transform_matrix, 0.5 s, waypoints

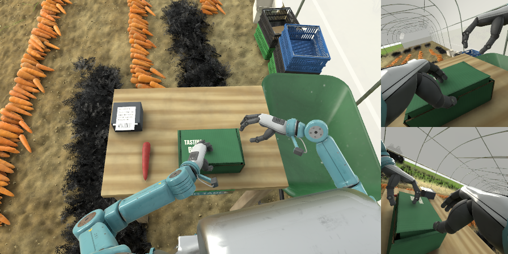R 477 -132 170, 1 57 -82, 63 63 45, 42, tips 15 18 124, 21 75 125, 4 75 125. L 410 10 116, 16 -50 -85, -98 1 -19, 52, tips 15 -14 124, 21 -80 125, 5 -81 125. Base. Camera 76 132 929, 50 -6 -86, -6 -100 4
right matrix: -0.773 0.635 0.007 0.477 0.523 0.630 0.574 -0.132 0.360 0.447 -0.819 0.170; gripper: 0.042; thumb: 0.015 0.018 0.124; index: 0.021 0.075 0.125; middle: 0.004 0.075 0.125
left matrix: -0.102 -0.983 0.156 0.410 -0.863 0.009 -0.505 0.010 0.494 -0.186 -0.849 0.116; gripper: 0.052; thumb: 0.015 -0.014 0.124; index: 0.021 -0.080 0.125; middle: 0.005 -0.081 0.125
base: 0.000 0.000 0.000

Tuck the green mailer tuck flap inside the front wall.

right matrix: -0.773 0.635 0.007 0.478 0.523 0.630 0.574 -0.132 0.360 0.447 -0.819 0.169; gripper: 0.041; middle: 0.004 0.075 0.126
left matrix: -0.016 -1.000 0.006 0.412 -0.864 0.011 -0.503 0.010 0.503 -0.014 -0.864 0.104; gripper: 0.053; thumb: 0.015 -0.012 0.124; middle: 0.004 -0.080 0.125
